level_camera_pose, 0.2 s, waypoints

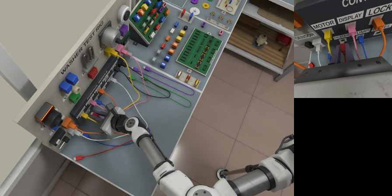R -127 994 329, -72 58 38, 47 0 88, 16. Camera 1095, 8 92 39, 100 -9 0
R468748332428558538547500588016

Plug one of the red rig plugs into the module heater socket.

R466753333428558538547500588000
